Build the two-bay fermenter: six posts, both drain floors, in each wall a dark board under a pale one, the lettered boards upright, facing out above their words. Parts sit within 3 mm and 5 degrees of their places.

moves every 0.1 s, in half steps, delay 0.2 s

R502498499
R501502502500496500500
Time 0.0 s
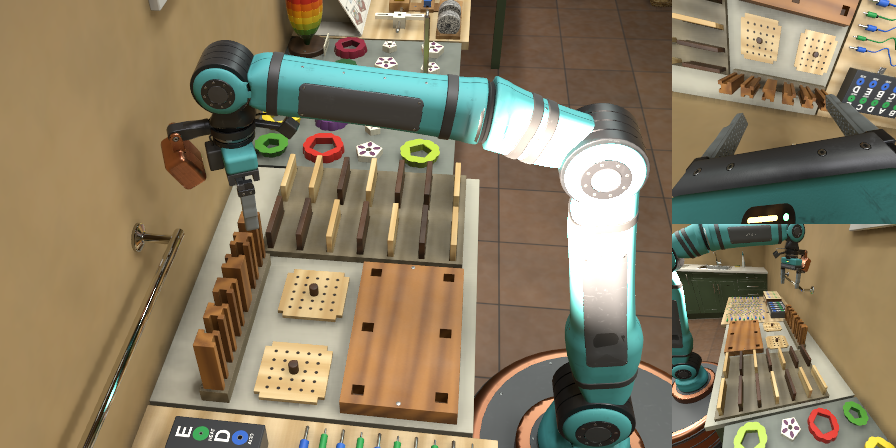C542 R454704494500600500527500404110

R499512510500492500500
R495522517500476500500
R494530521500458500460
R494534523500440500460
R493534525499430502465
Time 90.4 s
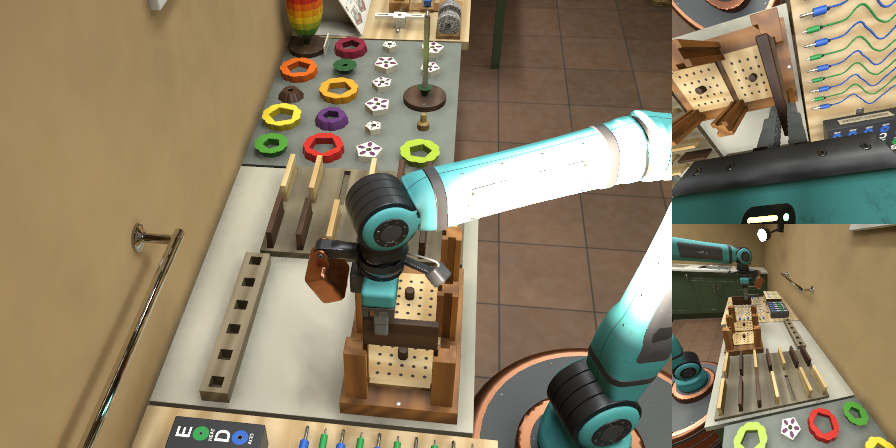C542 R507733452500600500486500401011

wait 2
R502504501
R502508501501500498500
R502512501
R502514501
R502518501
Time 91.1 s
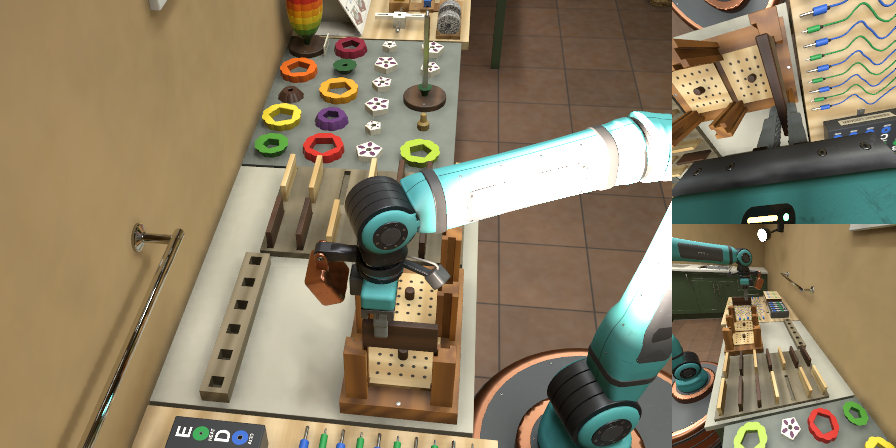C542 R507734452500600500486500401011

R502524501
R502538501
R502552501
R502572501
R502586501
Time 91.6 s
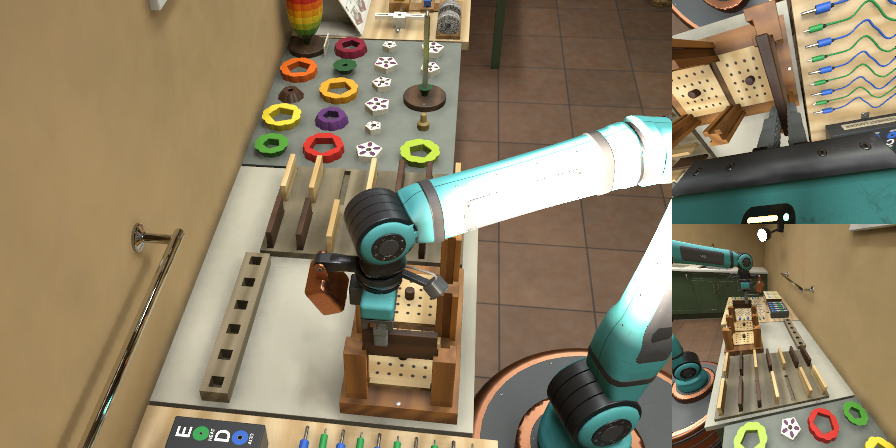C542 R507740452501600500486500401011

R504584501
R504570501
R504550501
R502536501
R502524501
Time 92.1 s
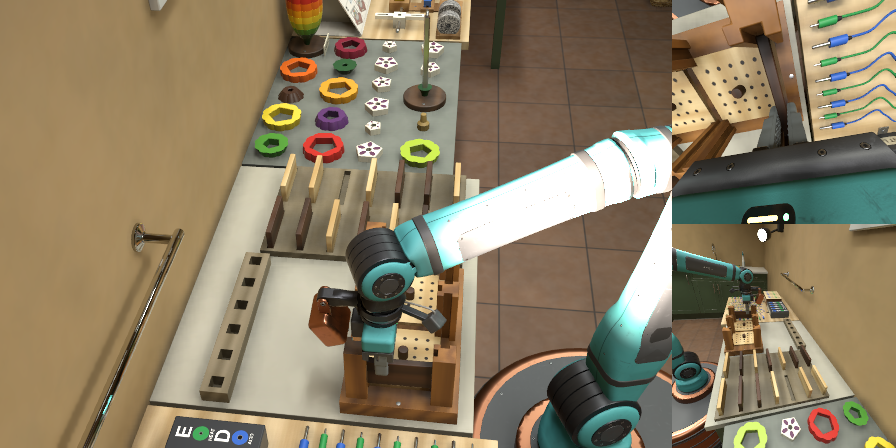C542 R507758452501600500486500401011

R502514501
R502506501
R502502501500500500500
hold
hold
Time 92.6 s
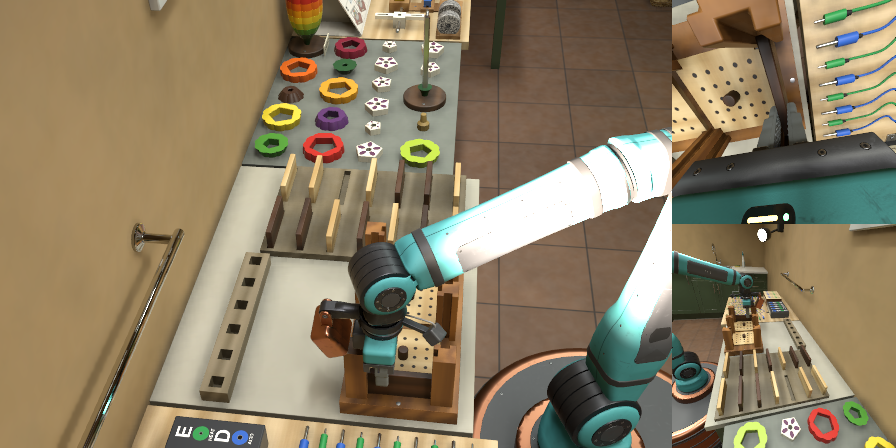C542 R507764452500600500486500401011

R502502501501500498523
hold
hold
hold
hold
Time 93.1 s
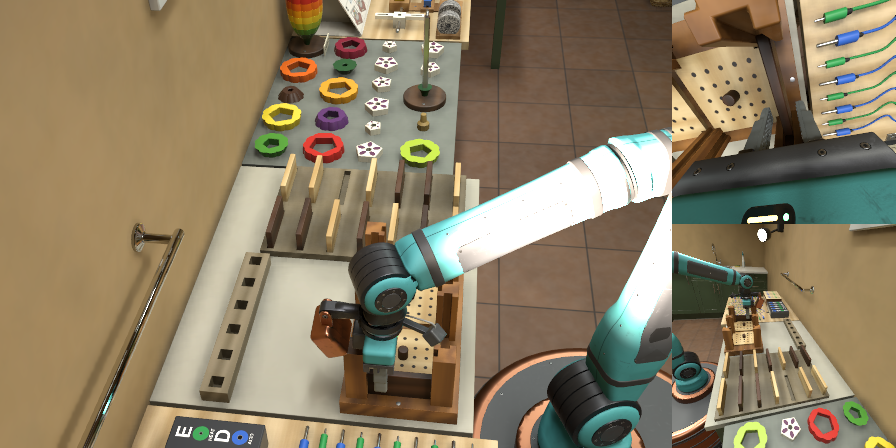C542 R507764452499600500486500401034

hold
R504486499
R504464499
R502426501
R501398504
R492390523
R482400547
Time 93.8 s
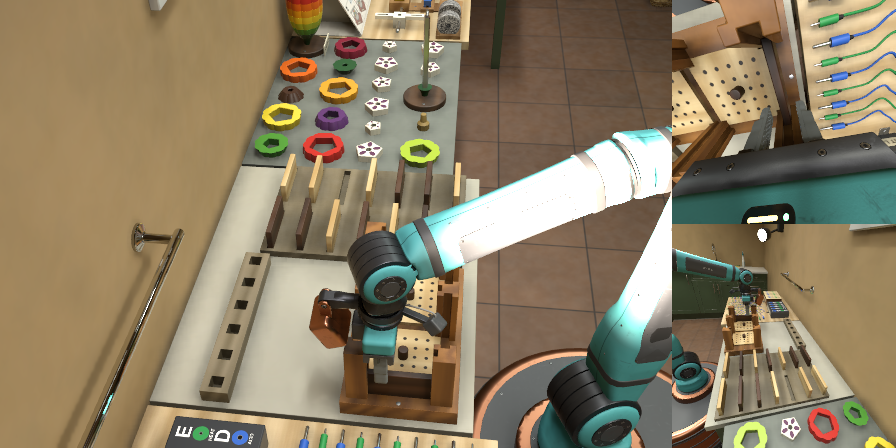C542 R507756452500600500486500401034

R464424584
R452448612
R445470630500504500500
R443486638500508500500
R441494638502522501500
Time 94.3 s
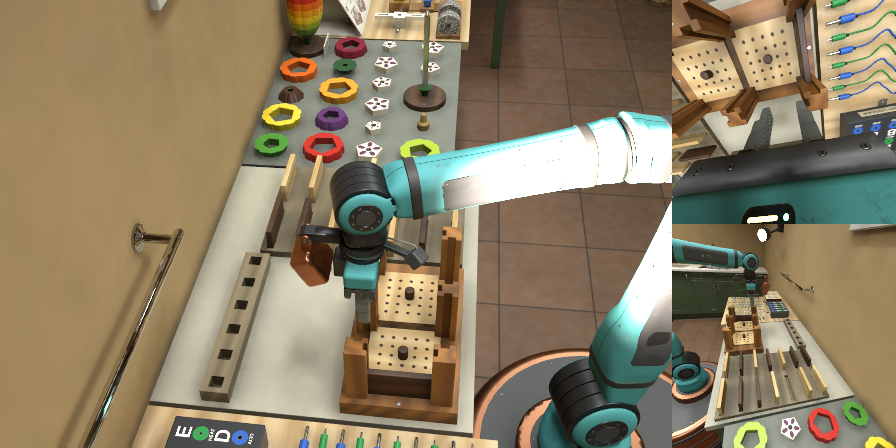C542 R499737469500600500485500401034

R444500636502536501500
R445502630502552501500
R449504625502560501500
R450506621502566499500
R450506619502566499500
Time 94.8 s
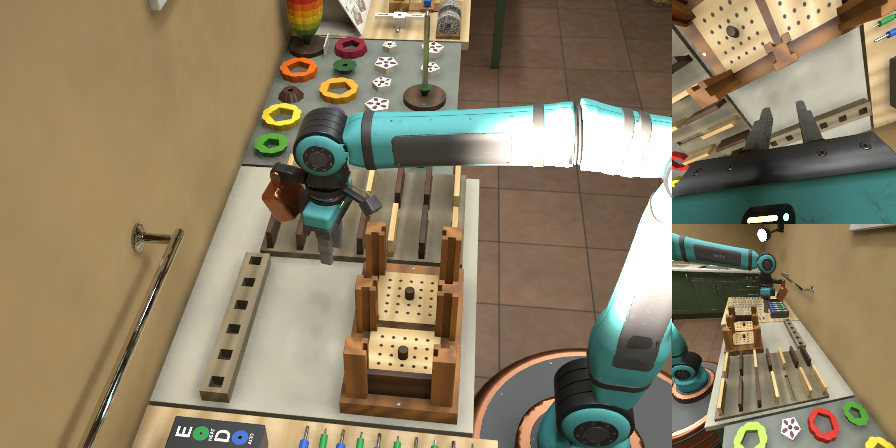C542 R486736500500600499460499409034

R448510619502566501500
R450514619504566501500
R450516619504568501500
R451520617502568501500
R451526615502566501500
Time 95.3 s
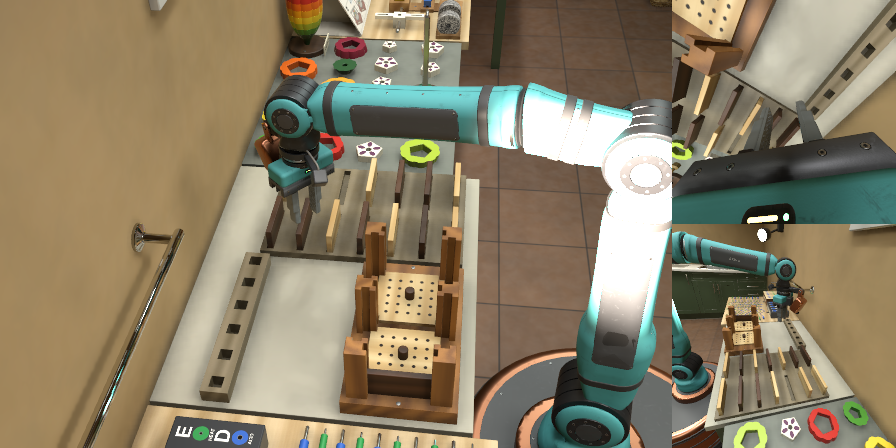C542 R474738528500600499418500443034

R452534614502566501500
R452544612502564501500
R453556608502560501500
R462574591500548500500
R469584571502534501500
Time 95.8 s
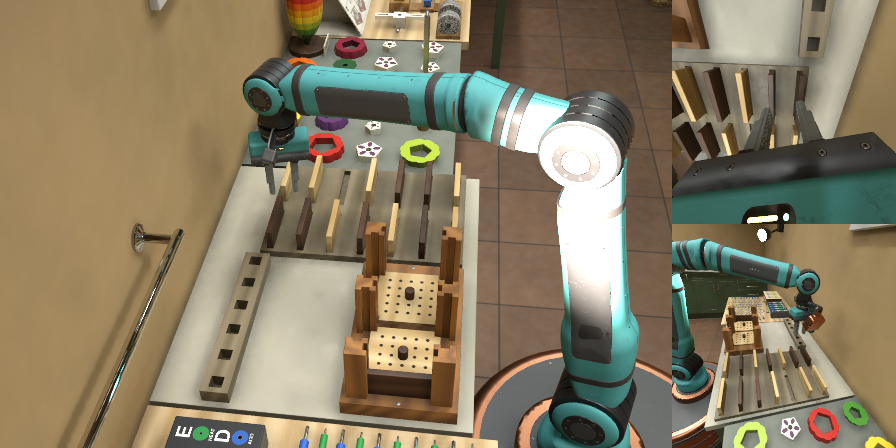C542 R462746556500600499400500493034

R483574543502518501500
R493552519502508501500
R501524504
hold
R502500501
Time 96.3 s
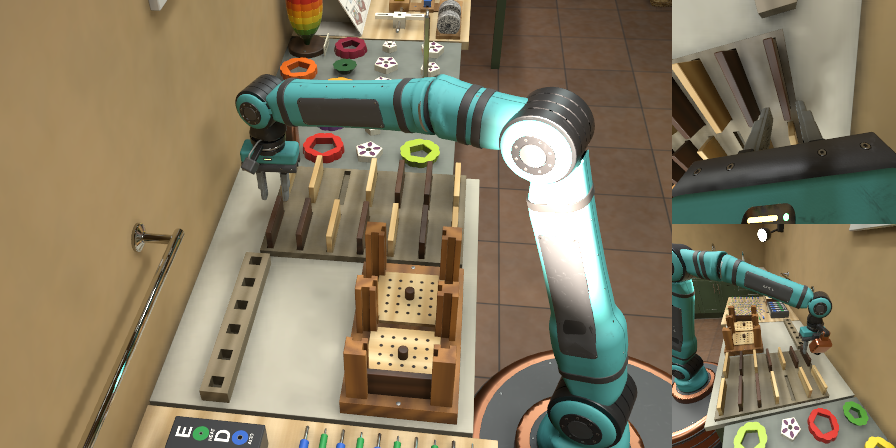C542 R456763568500600500401500514034

hold
hold
hold
R502506499
R501516498
R501530498
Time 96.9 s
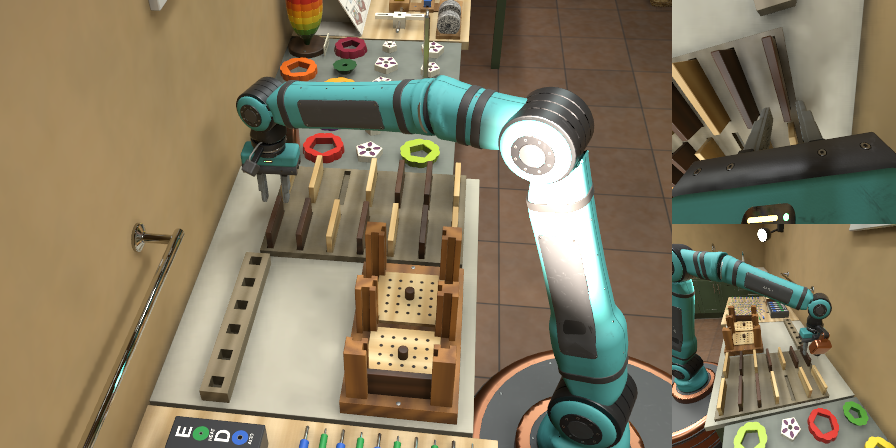C542 R456763569500600500401500514034

R502536499
R502530499
R502518499
hold
R502500499
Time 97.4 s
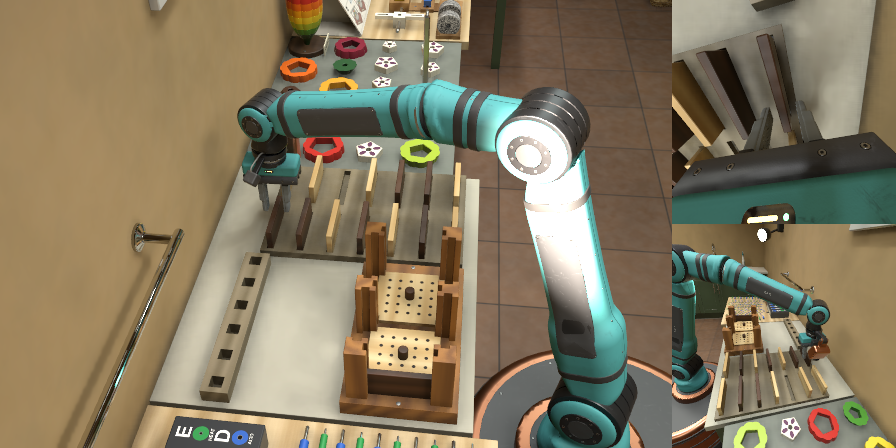C542 R456770569500600500401500514034

hold
R502496499500500500466
hold
hold
hold
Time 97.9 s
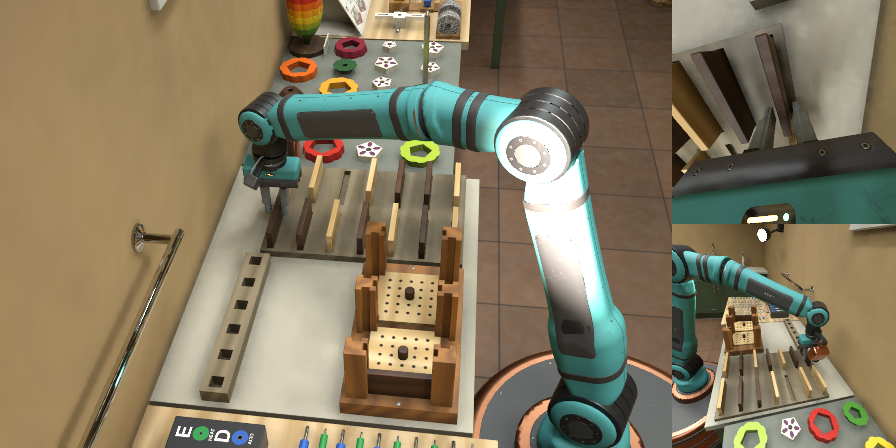C542 R456772569500600500401500514015

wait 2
R502480499
R503458497
R507418489
R512388476
R524370455
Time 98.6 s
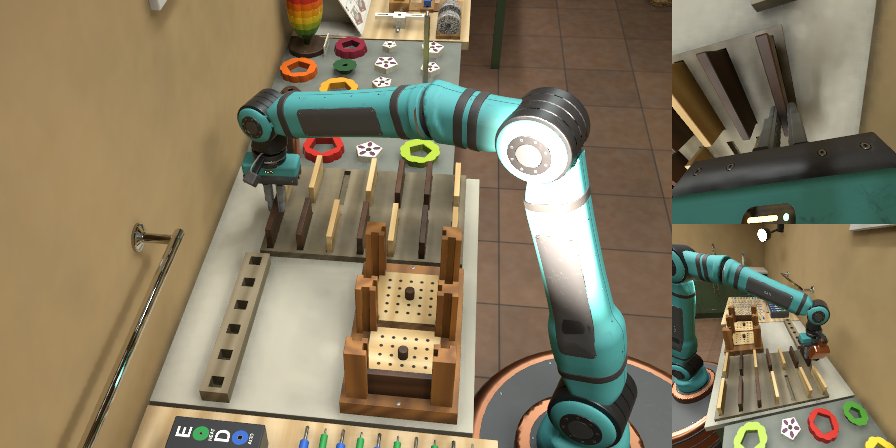C542 R456768568500600500401500514011

R534370432
R547386407
R556408388
R564434374
R566454366
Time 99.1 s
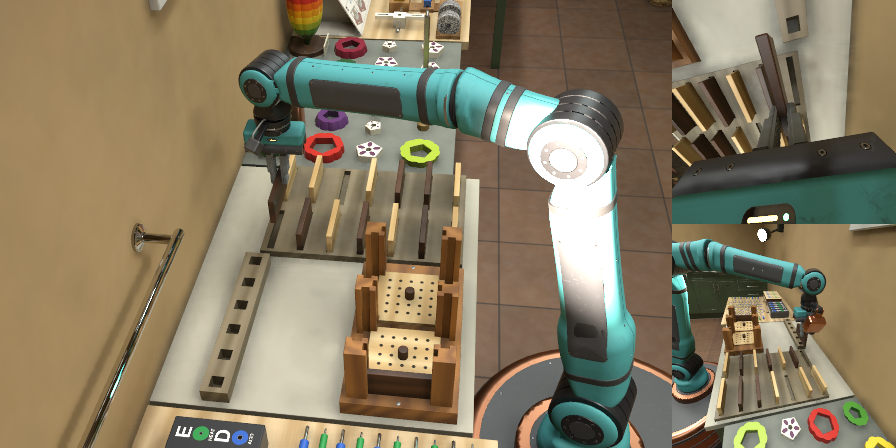C542 R462741556500600500401500514011

R567472360
R570484357
R570494357
R572498358
R570500357
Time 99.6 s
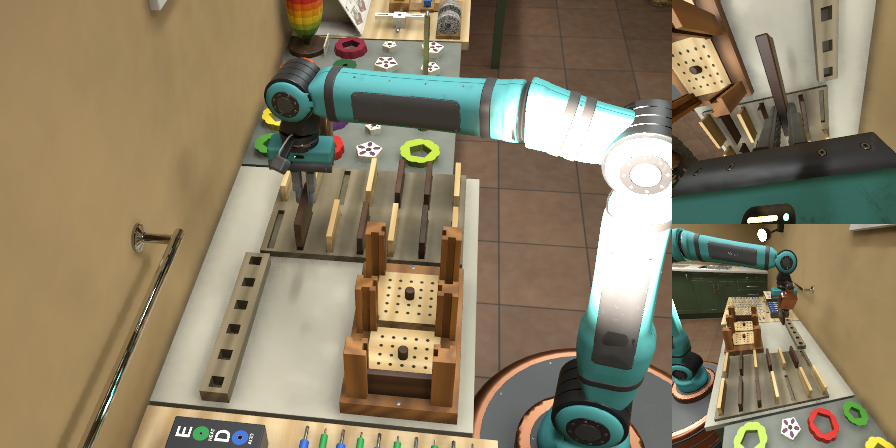C542 R477731525500600501401500514011

R570500357
R567502362
R561504375
R547506407
R532508440
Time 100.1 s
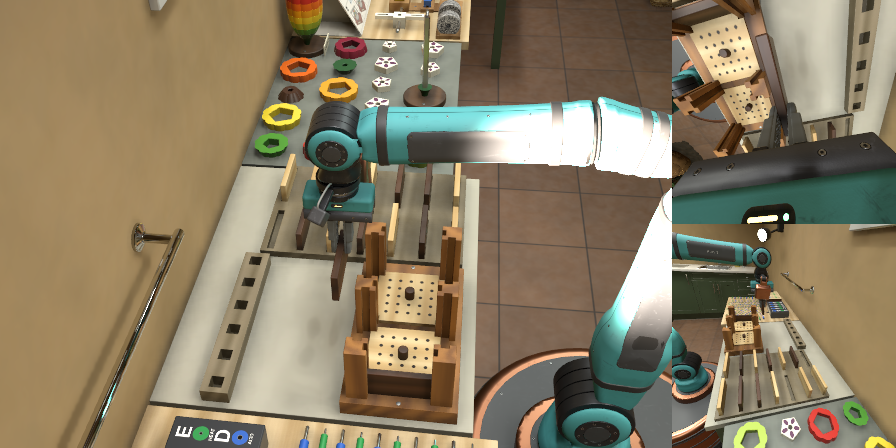C542 R493731492500600501401500514011

R516510469
R505508487
R501504498
hold
R502500501500502500500
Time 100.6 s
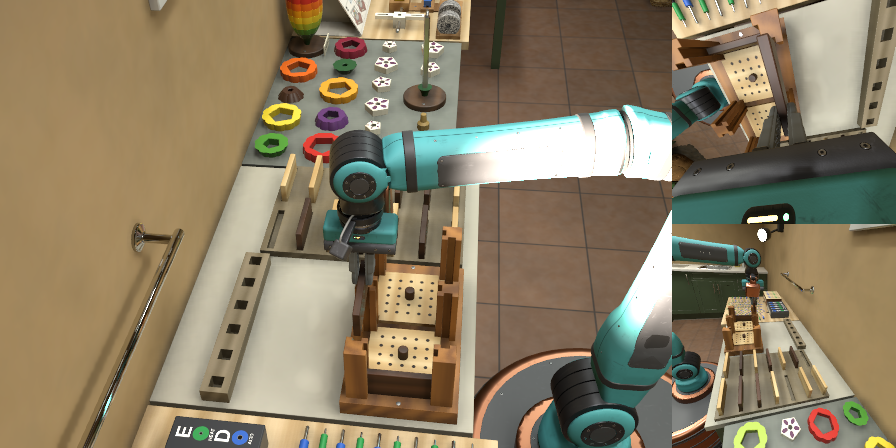C542 R500733478500600500401500514011

hold
hold
hold
R504502501
R504508501500498500500
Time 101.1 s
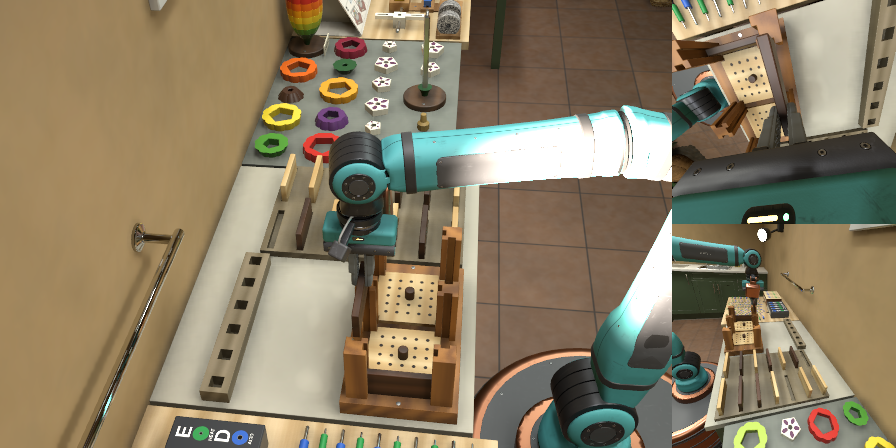C542 R500733478500600500401500515011

R504512501
R502514501
R502518501
R502522501
R502536501
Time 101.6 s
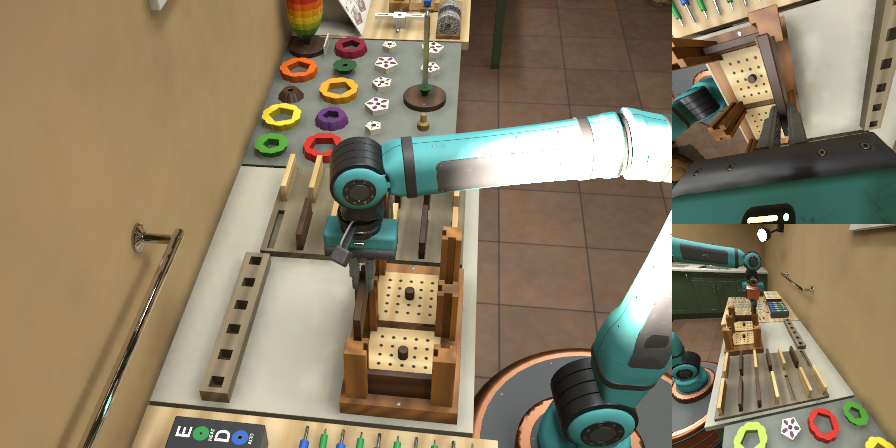C542 R500736478500600500401500514011

R502554501
R502574501
R502586501
R502584501
R502570501
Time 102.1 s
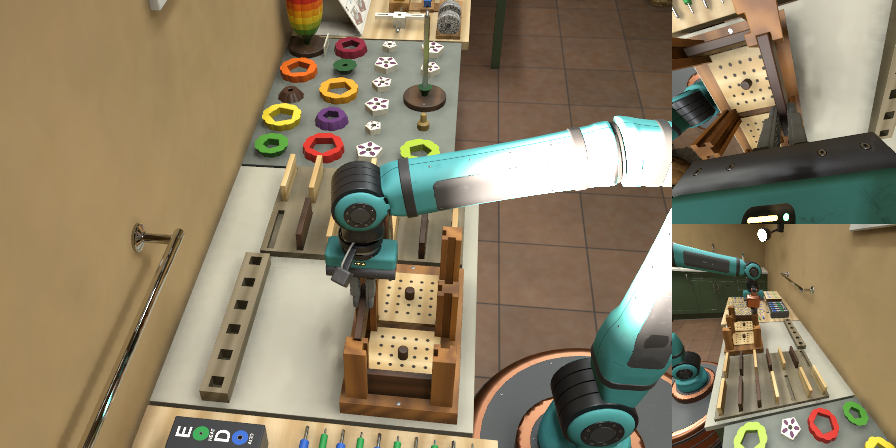C542 R500749478500600500401500514011

R504552499
R504536499
R502522501
R502514501
hold
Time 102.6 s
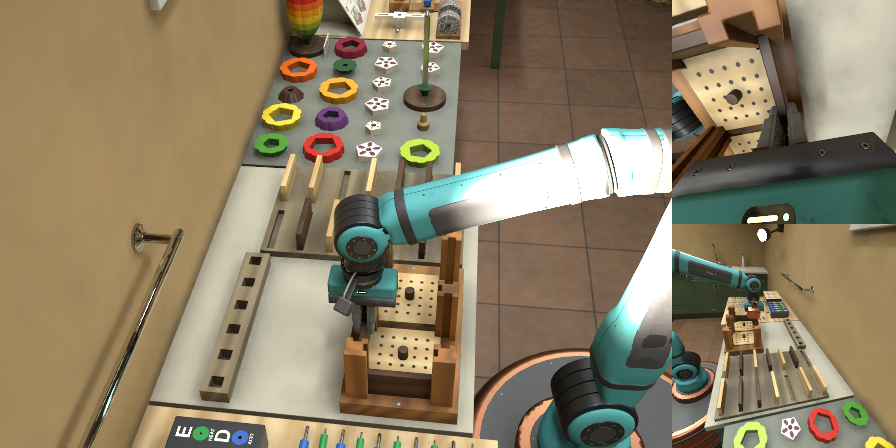C542 R500763478500600500401500514011

R502506501
hold
hold
R502504501502500499523
hold
hold
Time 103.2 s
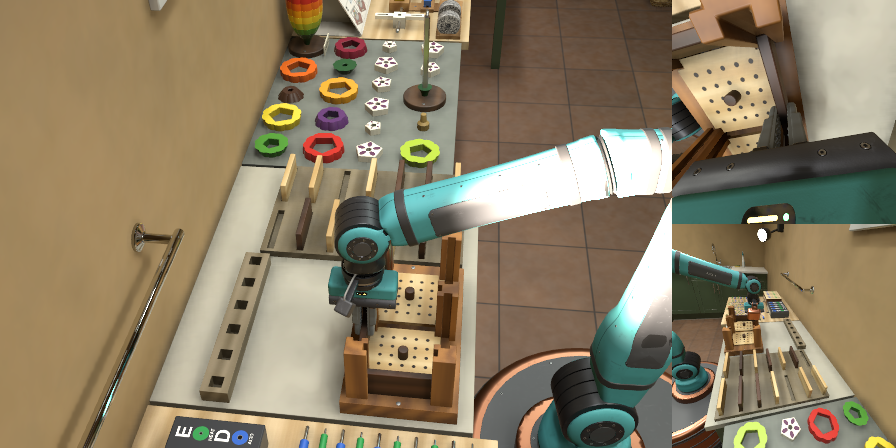C542 R500764478500600499401500514011

hold
hold
hold
R501486498
R501464498
R502426499
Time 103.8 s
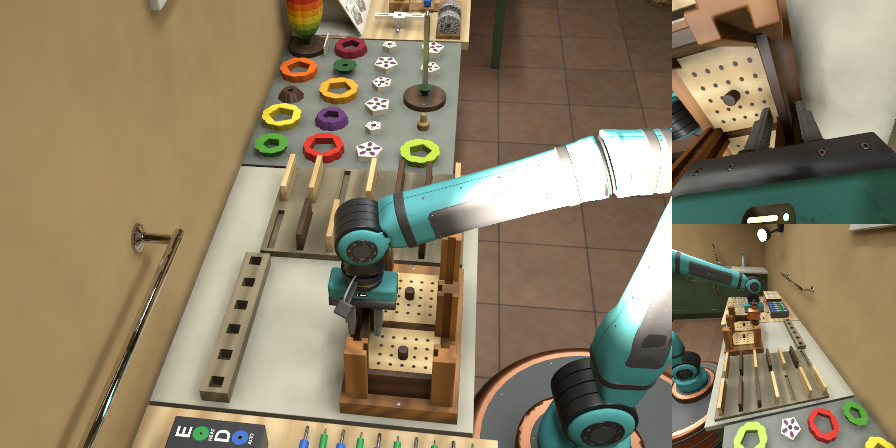C542 R500764478500600501401500514034

R501398502
R495386517
R487396540500500500500
R475420578
R465446611
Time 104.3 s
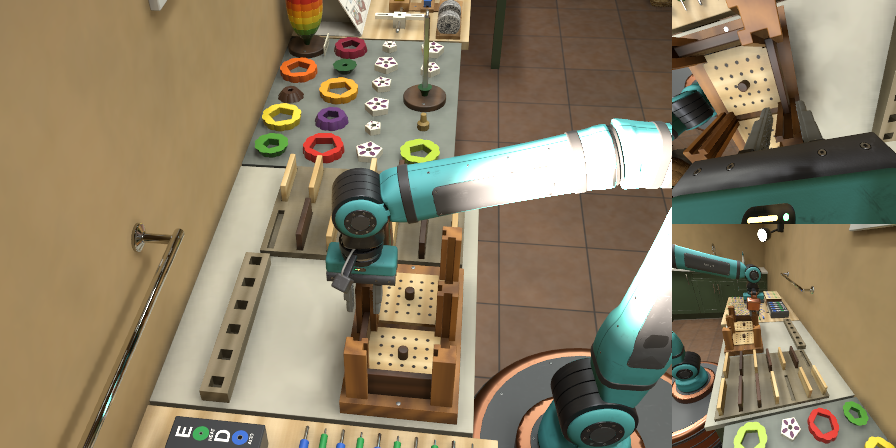C542 R500747479500600500401500514034

R459472634
R456488644
R456500646
R456506646
R456510646
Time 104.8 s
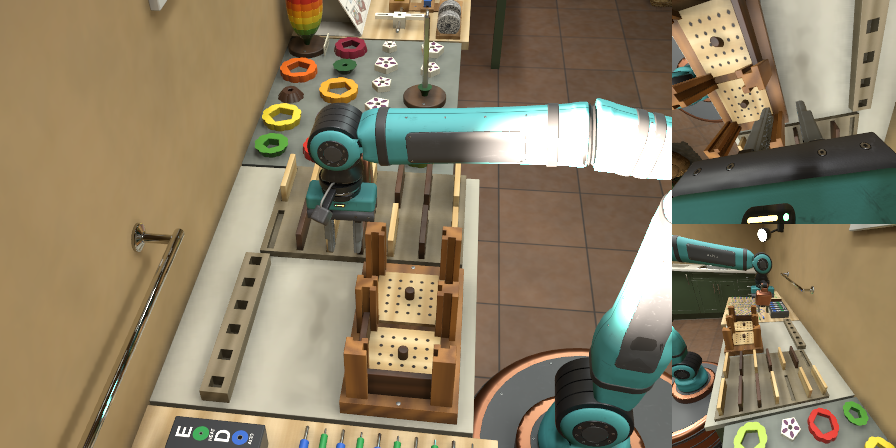C542 R492735504500600499401500514034

R456516644
R454524643
R457536640
R459552634
R463566625
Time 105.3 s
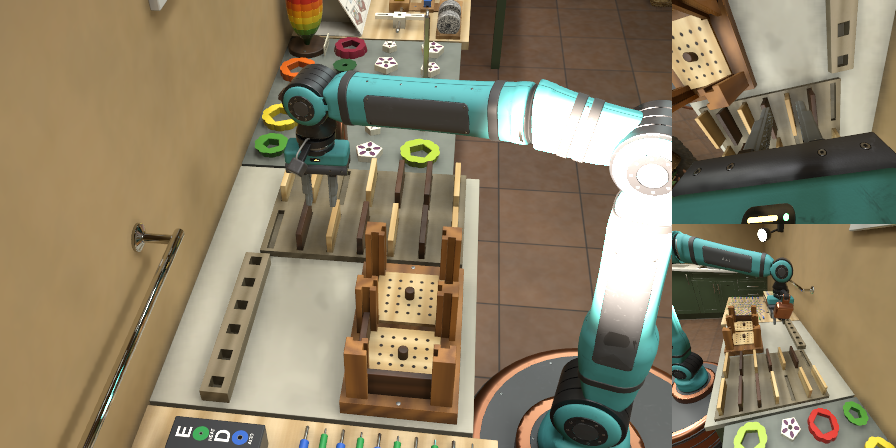C542 R481738537500600499401501514034

R470584600
R479594571
R490580539
R497556518
R501528504
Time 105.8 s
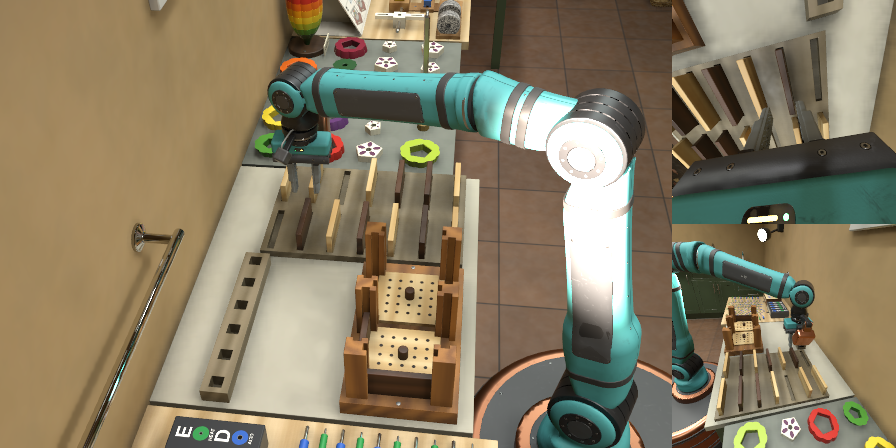C542 R472755564501600499401501514034

hold
hold
hold
R502506499
R501516498
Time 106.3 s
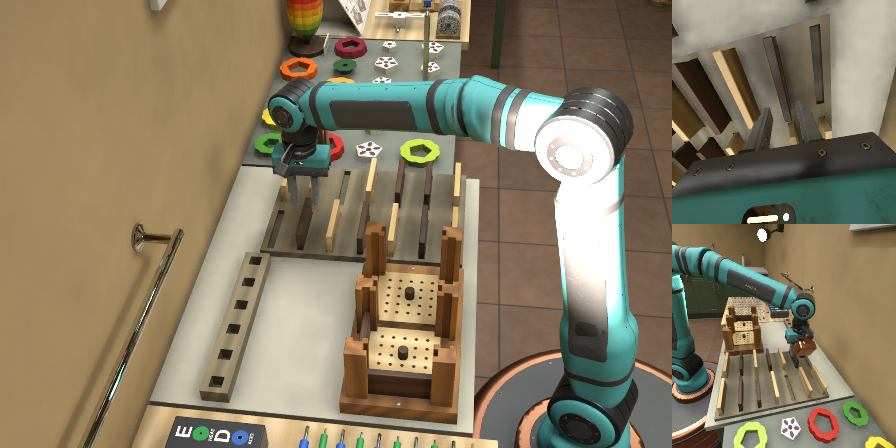C542 R472763566500600500401500514034

R500530500
R500536500
R502532499
R502518499
R502506499
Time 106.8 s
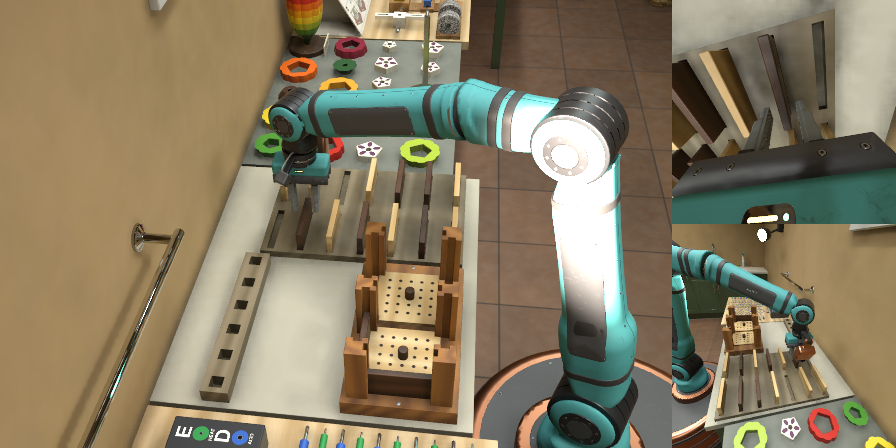C542 R471770566501600500401501514034

hold
hold
R502498499499500502466
hold
hold
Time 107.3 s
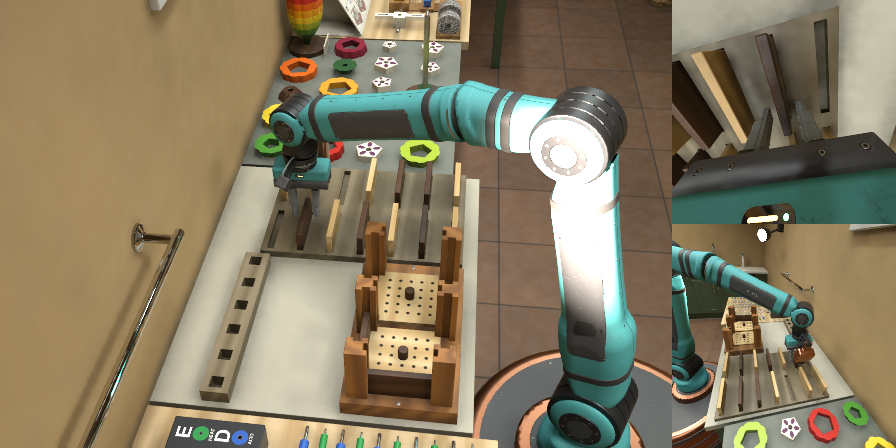C542 R471771566500600500401500514033

R502496499
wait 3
R502480499
R503458497
R509422490
R516394479
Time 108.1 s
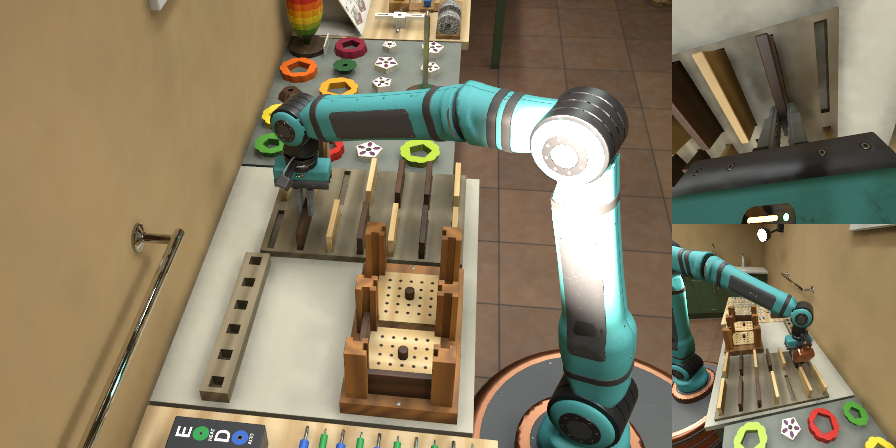C542 R471771566500600500401500514011

R530376458
R543374437
R559390416
R569408400
R577432388
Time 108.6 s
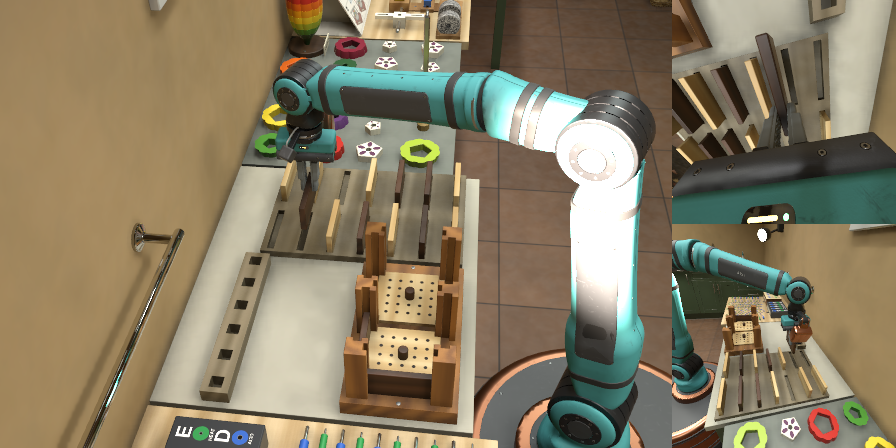C542 R476747559500600500401500514011

R583450379
R586468376
R587478374
R587490372
R588496370
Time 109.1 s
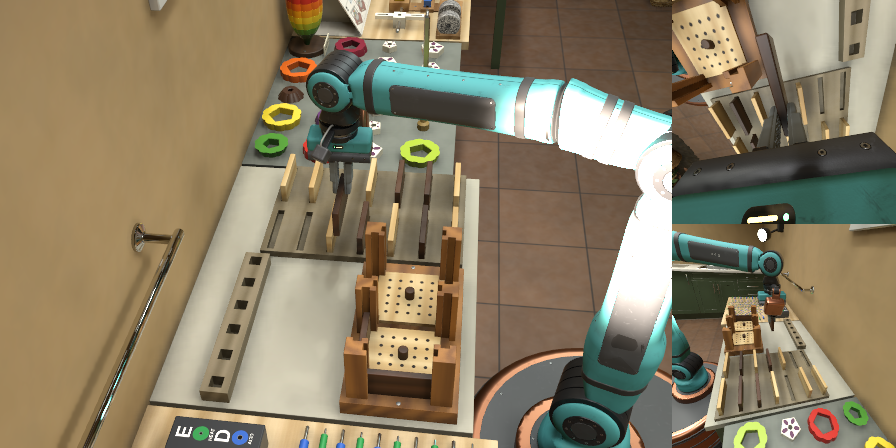C542 R494732533499600500401499514011

R590498370
R589500372
R589502372
R587502374
R583502379
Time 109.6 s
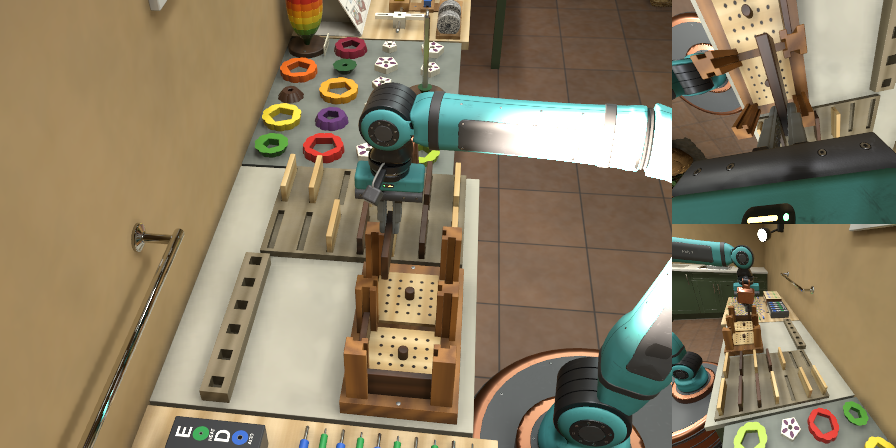C542 R514730503499600501401499514011

R576504392
R557506418
R536506447
R517508473
R507508489
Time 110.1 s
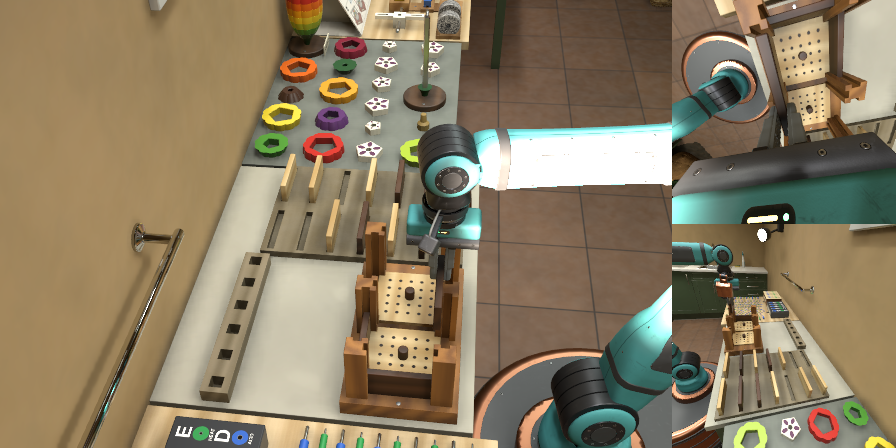C542 R533731476499600501401499514011

hold
hold
hold
hold
hold
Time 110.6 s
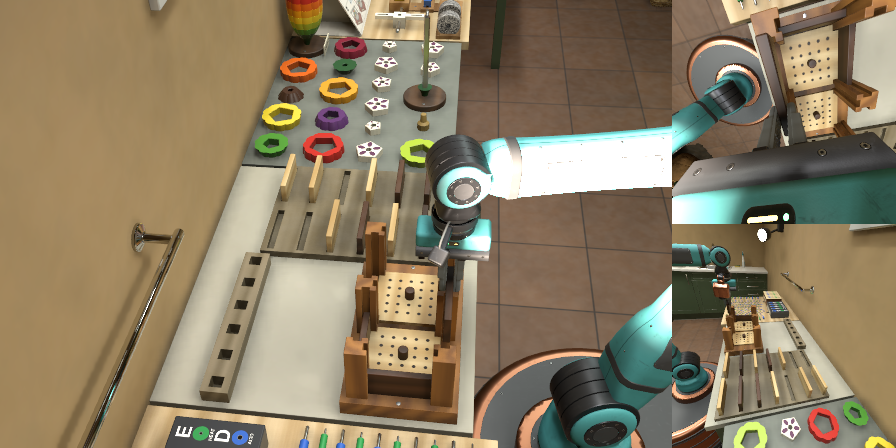C542 R535733473500600500401500514011

R500500500
R498500501
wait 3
R502504501
R502508501
R502514501
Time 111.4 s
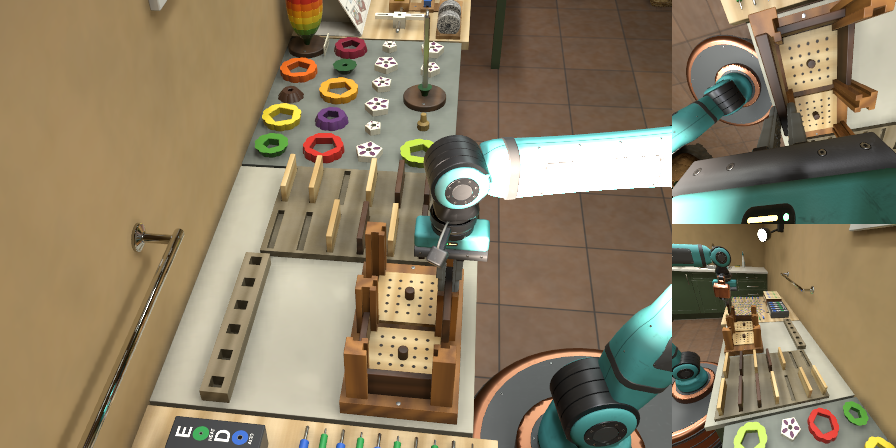C542 R534733473500600500401500514011

R500516500
R500518500
R500522500
R502536501
R502554501
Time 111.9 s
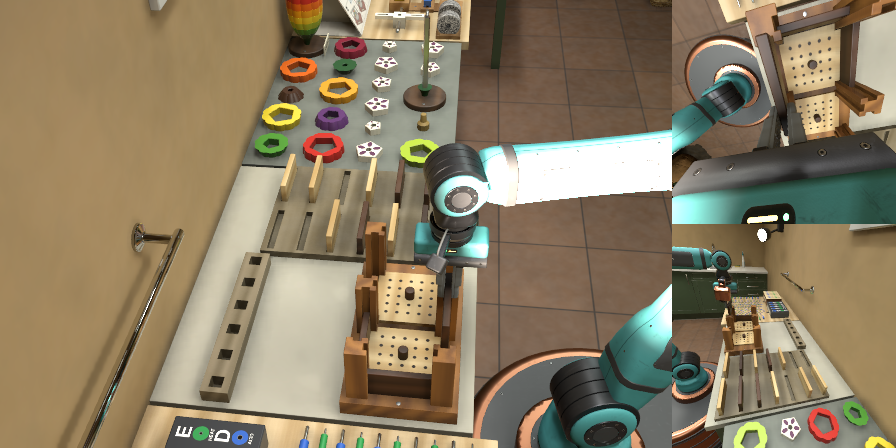C542 R534737473500600500401500514011

R502574501
R500588500
R500584500
R500570500
R502552501
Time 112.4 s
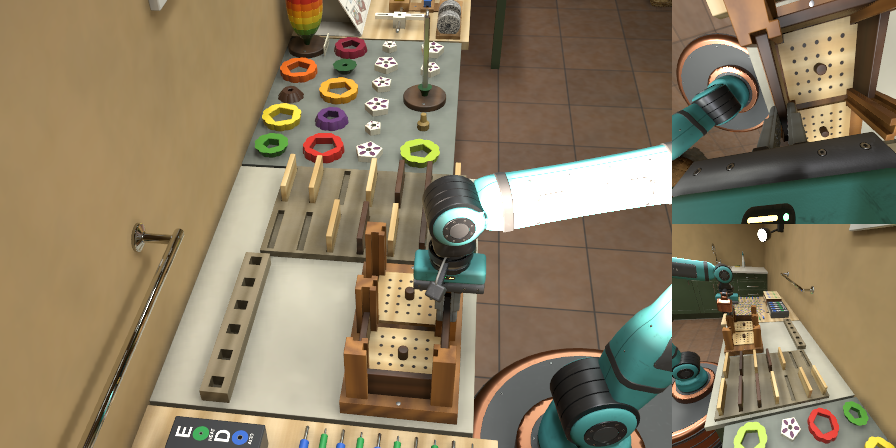C542 R534753473500600500401500514011

R502538501
R502524501
R500514500
hold
R502502501
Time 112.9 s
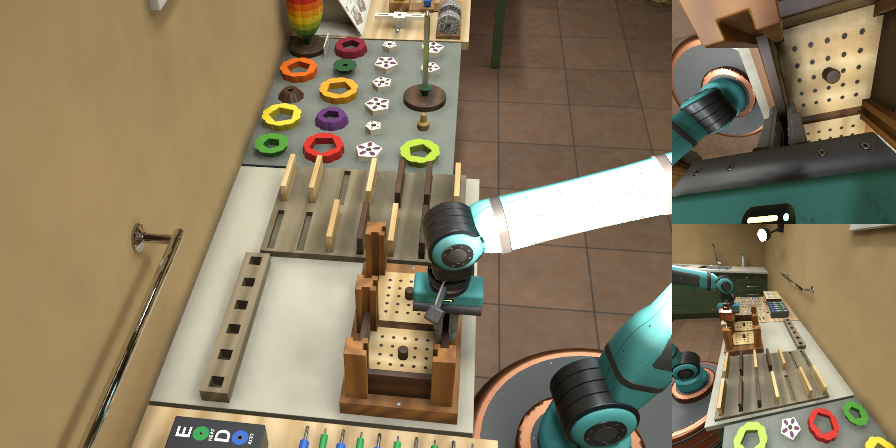C542 R534764473500600500401500514011

hold
hold
R500502500498500499523
hold
hold
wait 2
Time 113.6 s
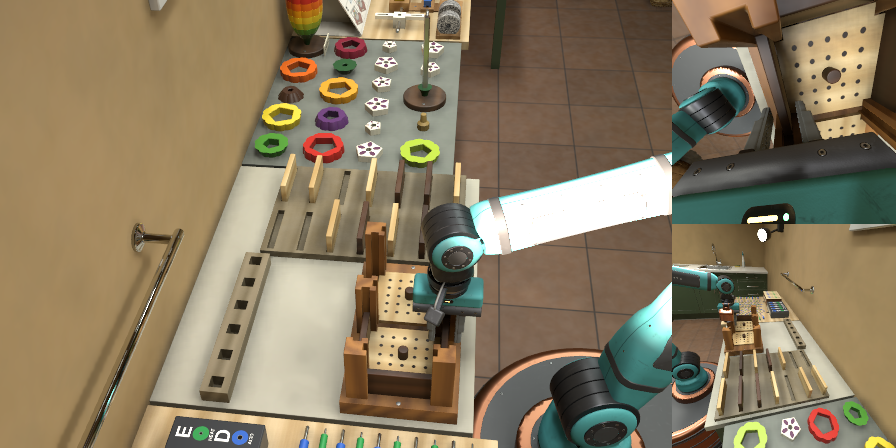C542 R534764473500600501401500514034

hold
R502486499
R502466499
R502430501
R499402502
R500388506
R500394516
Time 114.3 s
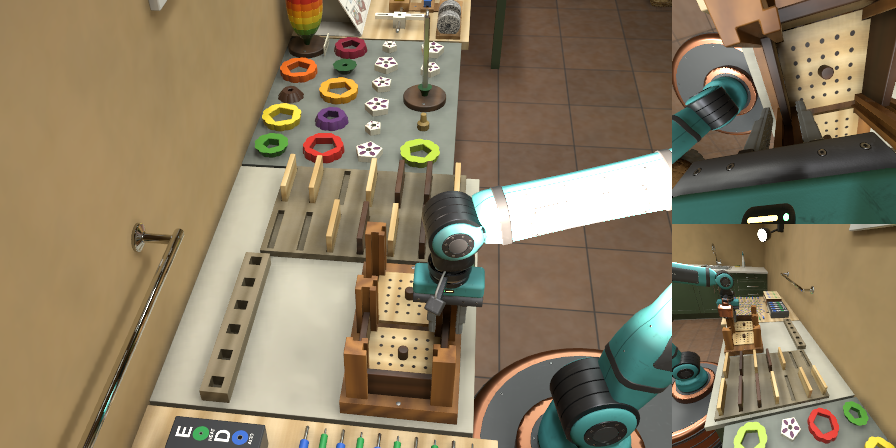C542 R534756473500600500401500514034

R500420549
R499448584
R499474607
R499488614
R498496617
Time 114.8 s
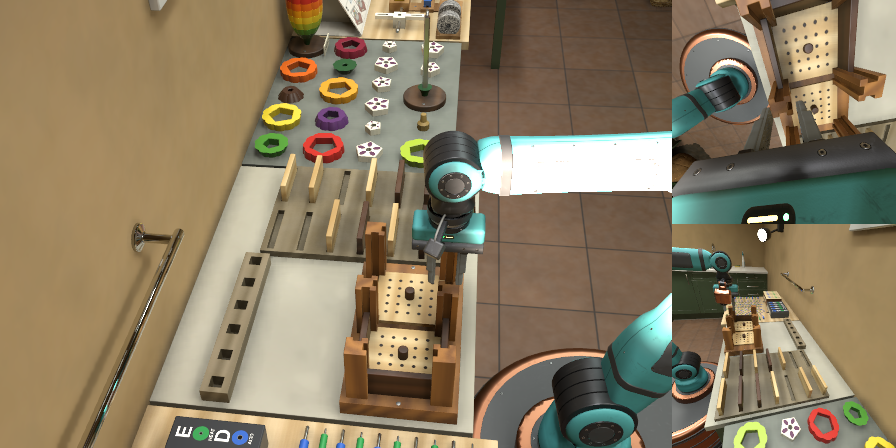C542 R534737484500600499401500514034

R497500621
R496504625
R497510631
R499514638
R500524643
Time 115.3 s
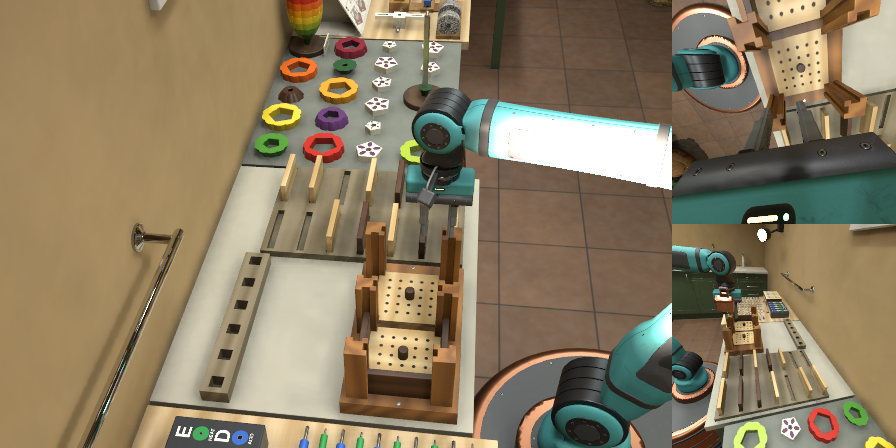C542 R533736511500600499401500514034

R500534645
R499552640
R499568630
R500586603
R503596575
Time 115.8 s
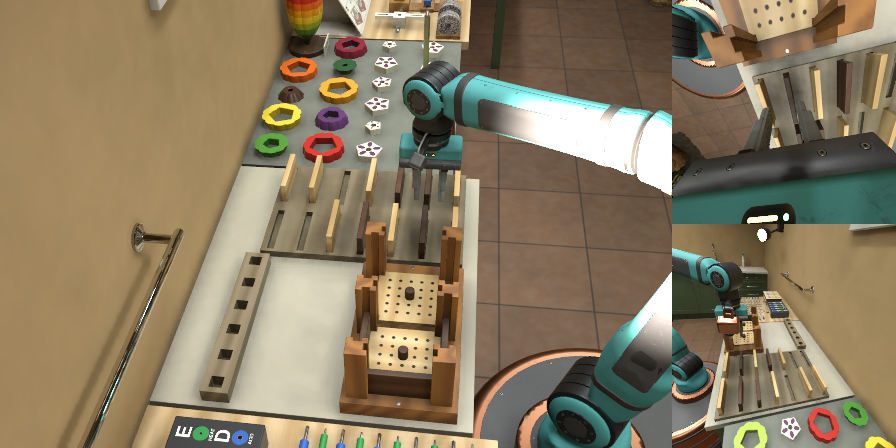C542 R532744544500600499401500514034

R503584542
R503560519
R503530505
hold
hold
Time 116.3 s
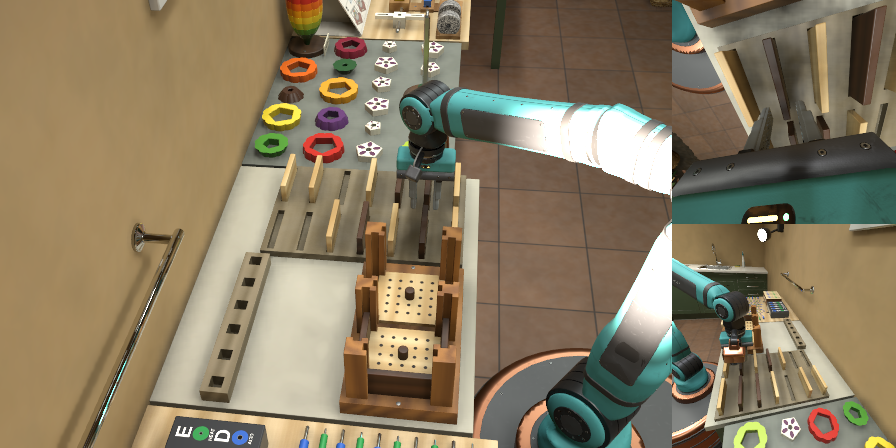C542 R532762557500600499401500514034

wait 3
R502498499
hold
hold
R502506499
R503518497
R503532497
R502538499
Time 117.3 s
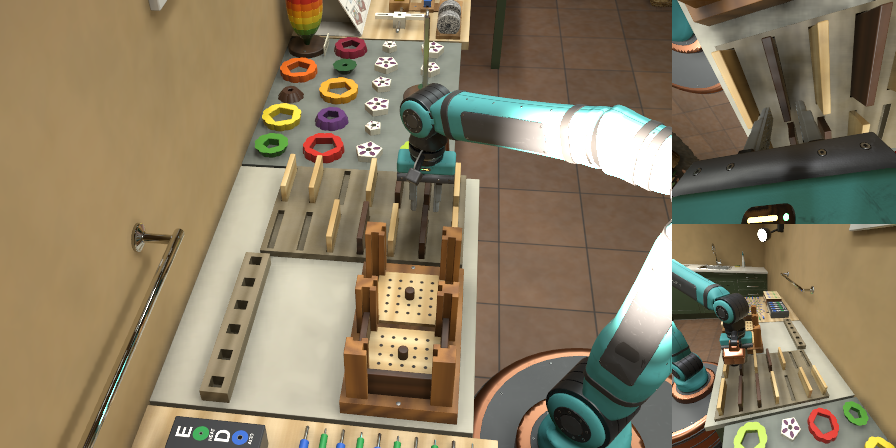C542 R533763557500600500401500514034

R502532499
R502520501
hold
hold
R501498498
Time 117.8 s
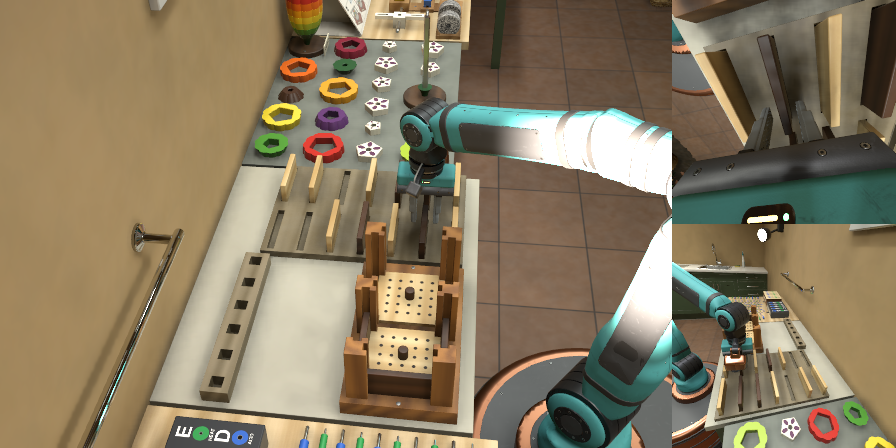C542 R533771557500600500401500514034

R501498498502500501466
hold
hold
hold
hold
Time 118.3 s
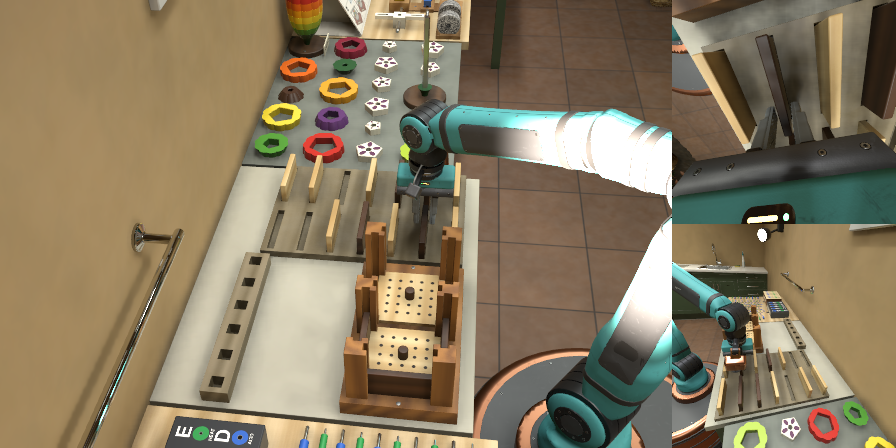C542 R533771557500600500401500514012

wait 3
R502482499
R501460498
R496424493500496500500
R489394487500490500500
R478378474500472500500
